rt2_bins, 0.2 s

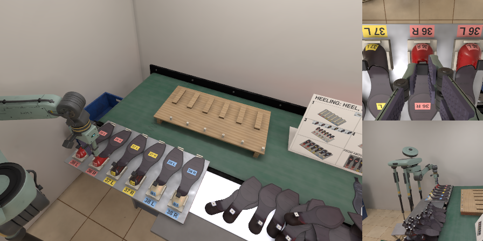R 478 117 129, 0 0 -100, -30 96 0, 16. Base. Camera 365 -450 783, 54 47 -70, 68 -73 3

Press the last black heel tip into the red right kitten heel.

0 128 128 124 128 128 128 237 128 128 128
